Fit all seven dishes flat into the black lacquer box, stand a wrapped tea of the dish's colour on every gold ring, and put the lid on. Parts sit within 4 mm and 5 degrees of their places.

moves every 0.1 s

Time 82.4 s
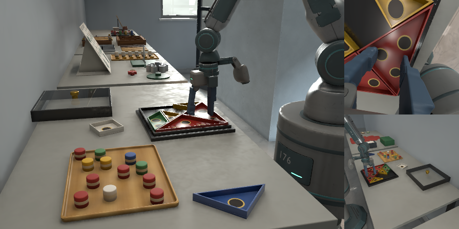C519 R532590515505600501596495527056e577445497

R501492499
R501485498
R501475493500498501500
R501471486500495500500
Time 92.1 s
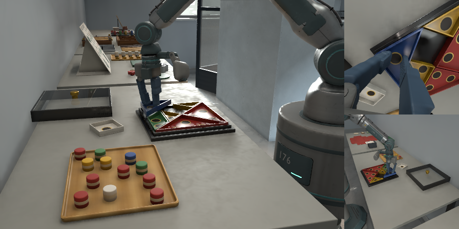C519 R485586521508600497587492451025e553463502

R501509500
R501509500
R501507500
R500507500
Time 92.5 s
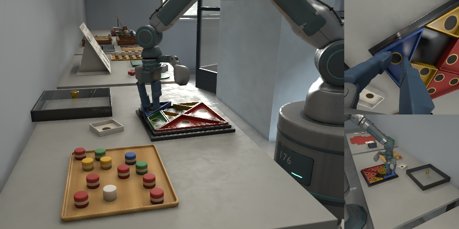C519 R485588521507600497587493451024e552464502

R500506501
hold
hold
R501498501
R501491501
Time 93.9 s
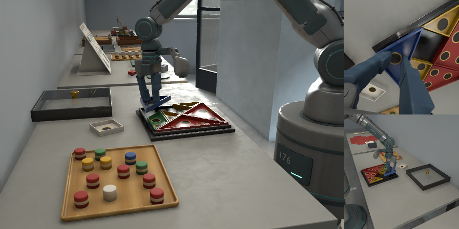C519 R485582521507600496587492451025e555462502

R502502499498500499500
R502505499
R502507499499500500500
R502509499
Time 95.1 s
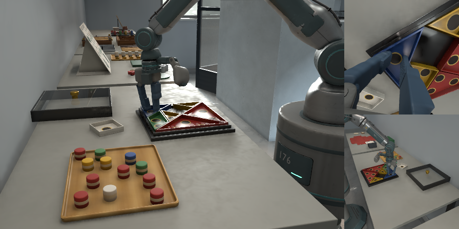C519 R485590521508599493587490451025e551466504

hold
hold
hold
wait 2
R501493500
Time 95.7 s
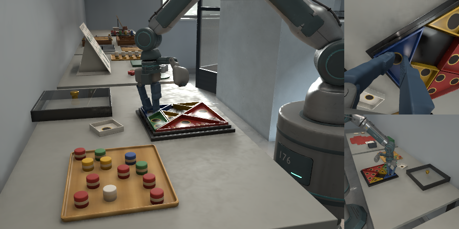C519 R485591521508599493586490450018e551466504

R500486500
R498476497
R493470492500502501500
R482475481501507501500
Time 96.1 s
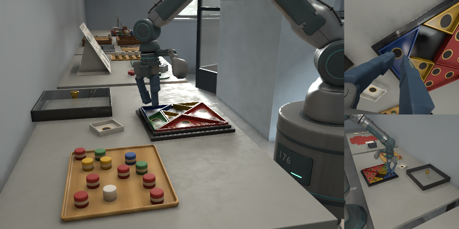C519 R484584520508599493586490450018e554463502

R472487470501511501515
R463496461501513501500
R459498457502515501500
R458498456502516502500
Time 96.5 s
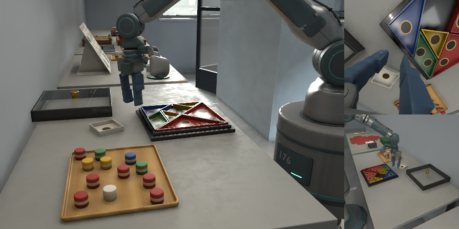C519 R469579504506600495575492434033e547467494

R459498457501515502500
R463498462501514502500
R469499468501511502500
R481500479501507502500
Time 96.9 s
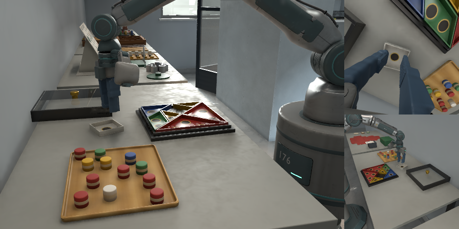C519 R453579488503600497560495420033e539477486

R492502490500503501500
R498505497
R500507499
hold
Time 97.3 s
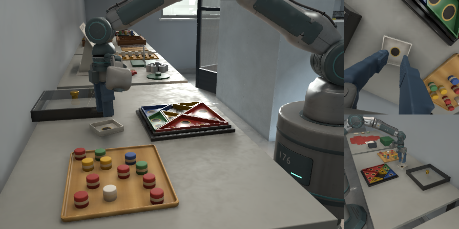C519 R450581485503600497558496418033e537480485

R502500500
hold
hold
R501505499
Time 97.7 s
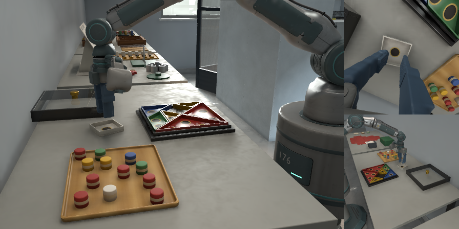C519 R450582485502600497558496418033e537479485

R501512499
R501518499
R501519500
R501517500
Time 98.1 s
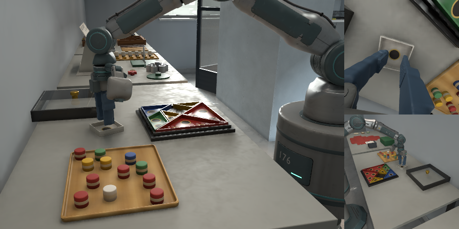C519 R450589485503600497558496418033e535483485

R501513500
R502507500
R501502500500500500513
R501499499
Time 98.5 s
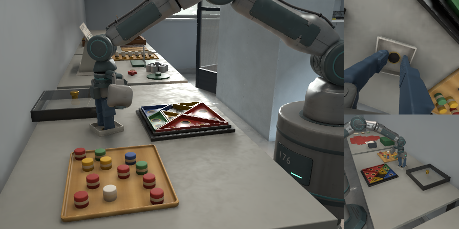C519 R450593485503600497558496418033e533485485

R501499499
hold
hold
hold
R501492500
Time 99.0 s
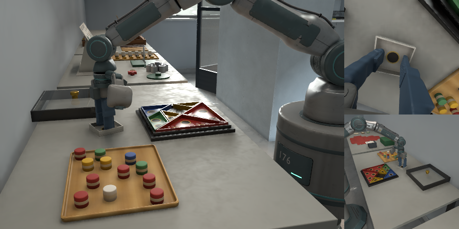C519 R450593485503600497558496418042e533485485

R502484500
R504469501
R509460504500499500500
R521465511500496500500
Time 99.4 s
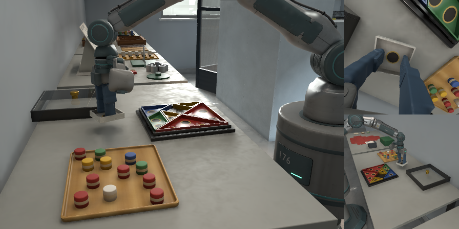C519 R452581486502600496559496419042e537479485

R536479519500492500500
R548490527500490500500
R556496531500488500500
R559498533501487500500
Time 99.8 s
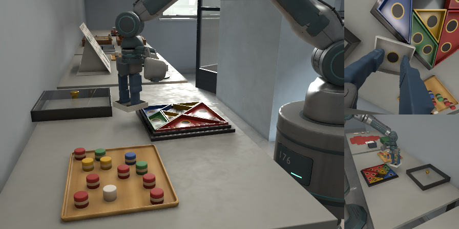C519 R473578499502600496571496430042e550464490

R560498533501487499500
R559498533501488499500
R558499533500488499500
R555499530500489499500
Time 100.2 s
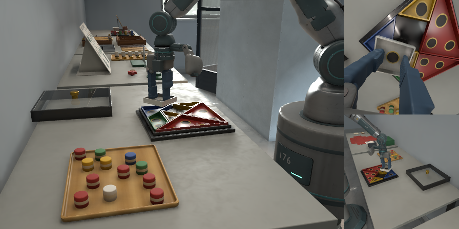C519 R497577513503600497583496444042e565453496

R549500527501490499500
R533503518501493499500
R517506509501496499500
R506510503
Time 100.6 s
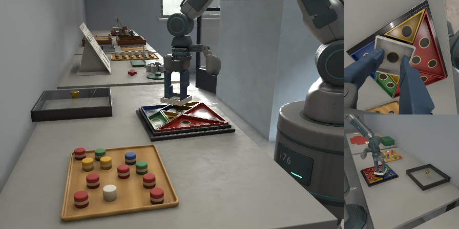C519 R509579520503600498587496451042e572449499

R503511501
R501506500
R501501500
hold
hold
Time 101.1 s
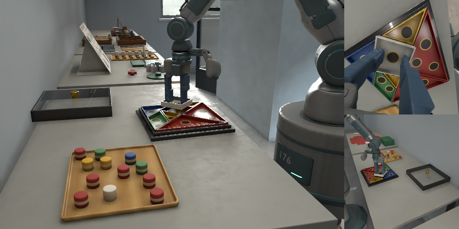C519 R509583520504600498587496451042e570450500

hold
R501500499
R501502498
R501505498
R501506499
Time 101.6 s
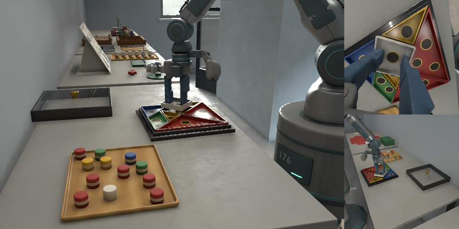C519 R509584520504600498587496451042e569451500

R501508500
R501509500
R501509499
R501507499
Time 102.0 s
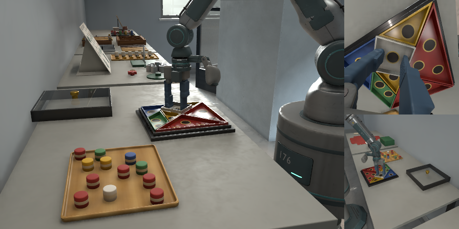C519 R509588520504600498587496451042e566452501

R501505500
R501503500
hold
hold
R501499500500500500493
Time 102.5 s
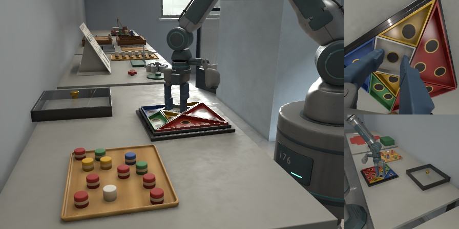C519 R509590520504600498587496451042e565453501

hold
hold
hold
hold
hold
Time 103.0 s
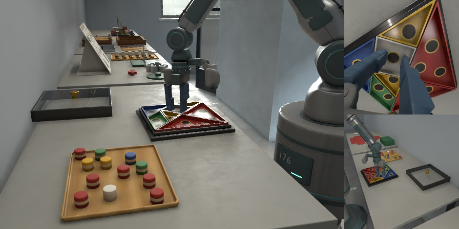C519 R509590520504600498587495451035e565453501

R501492499
R500485499
R499475495
R496469487
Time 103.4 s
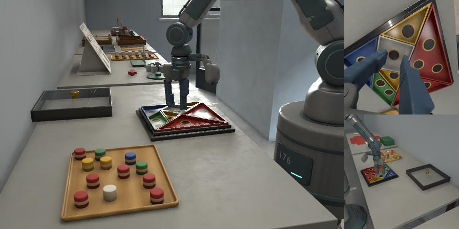C519 R509587520504600498587495451035e568451500

R491476471
R486488456
R482496445499500499500
R480498440
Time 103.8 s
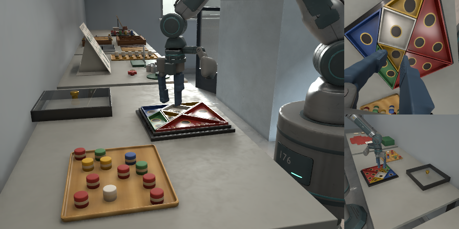C519 R503578503505600498587495451035e569449491

R479499439499501500500
R480499438498501500500
R480499438
R480499438498500499500
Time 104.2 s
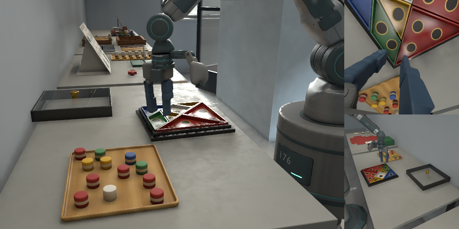C519 R494578477505600497587494450035e564452481

R480499438
R479499438499501500500
R479499438499501500500
R480499439
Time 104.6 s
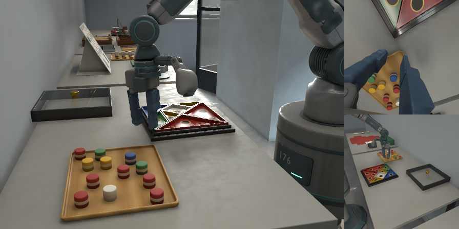C519 R486578450507600497586493449035e557458469

R481500444498500500500
R484500452498500500500
R490503469
R496507484
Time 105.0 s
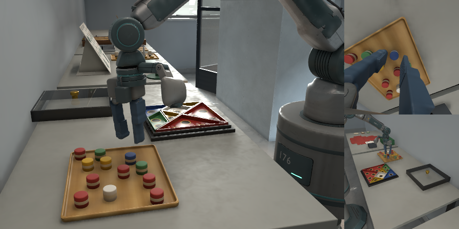C519 R479579430508600496586491450035e552465459

R499510495
R499511499
R500506500
R501501500
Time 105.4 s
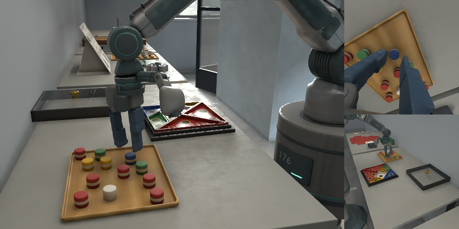C519 R478583429508600496586491450035e550467458

hold
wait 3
R501499501
hold
R500499501
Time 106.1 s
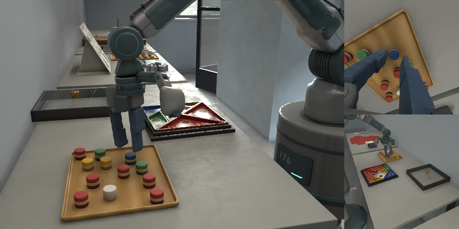C519 R479583429507600495586491450035e550467458

hold
hold
hold
R501503500
R500507501
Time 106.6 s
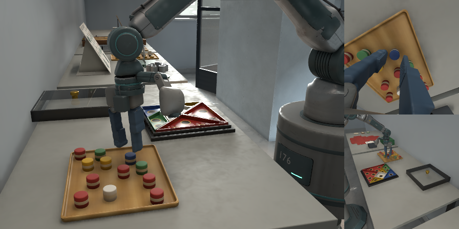C519 R478583429507600495586491450035e550468458

R500511501
R500512500
R501511500
R501508500
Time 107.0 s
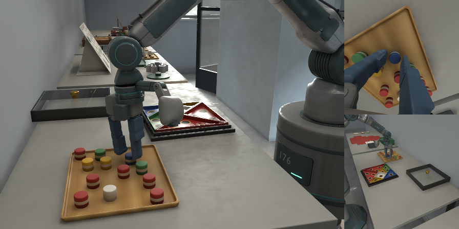C519 R478589429507600495586491450035e548470457

R501504500
R501501500
hold
R502499500500500500485
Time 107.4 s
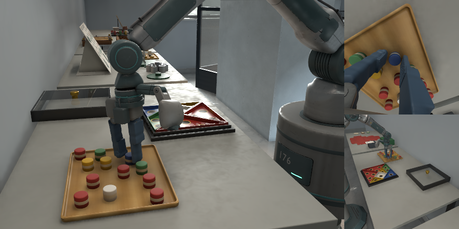C519 R478591429507600495586491450035e547471457

hold
hold
hold
hold
hold
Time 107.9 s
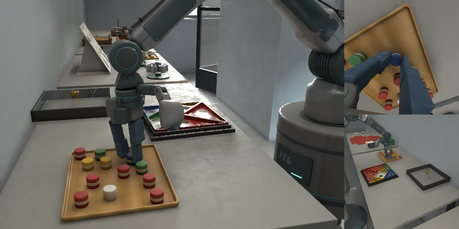C519 R478591429507600495586491450026e547471457

R501493501
R501485501
R501472503
R501464508
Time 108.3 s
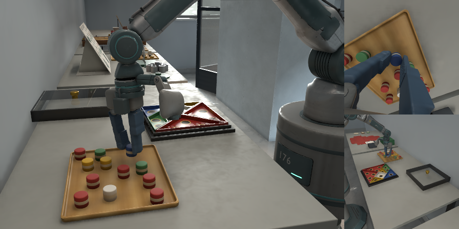C519 R478583430507600495586491450026e549468458

R503468523
R505480538
R506491552
R506496561
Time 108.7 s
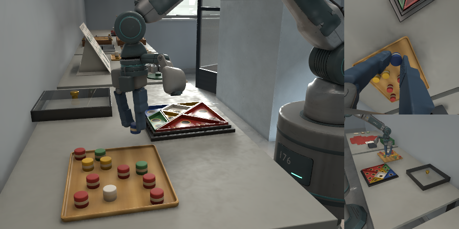C519 R479576444507600495586491450026e554461466

R506499565
R507499565
R507499564
R507499564
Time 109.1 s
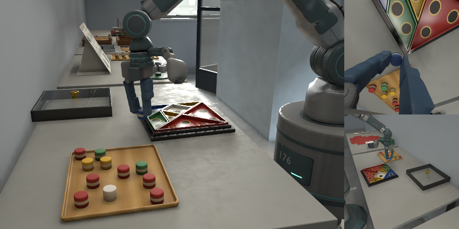C519 R481576475507600494586491450026e556458479

R507499564
R507499564
R507499563
R507498562
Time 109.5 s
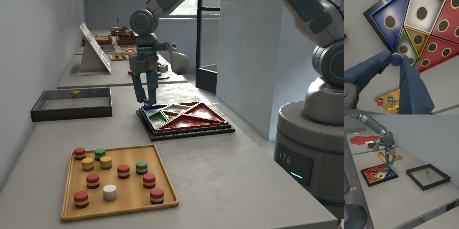C519 R483576499507600494586491450026e557458492

R507498557
R506499549
R504501532
R502503516
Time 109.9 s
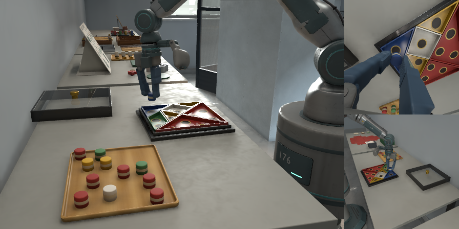C519 R485576521507600494586491450026e557459501

R501506505
R501508500
R501505499
hold
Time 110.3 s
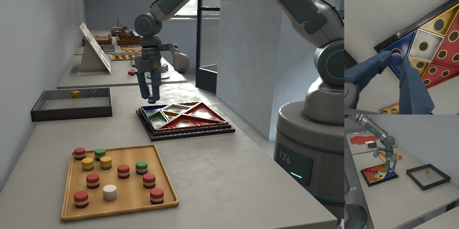C519 R485579522507600495586491450026e556461502

hold
hold
R501499499
R501499498
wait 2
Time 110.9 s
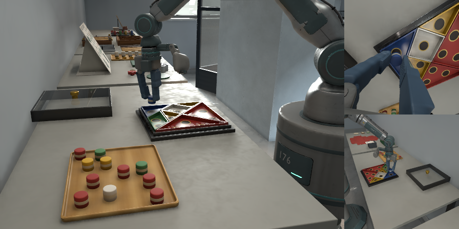C519 R485579521507600495586491450026e556461502

hold
R502502499
R502505499
R502510499
R501512499
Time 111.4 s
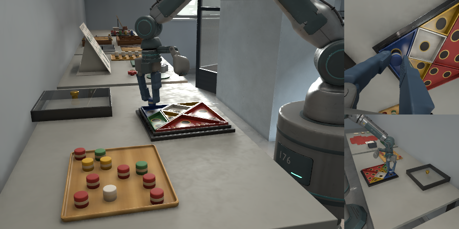C519 R485582521507600495586491450026e555462502

R501512499
R501510499
R502507500
R501503500
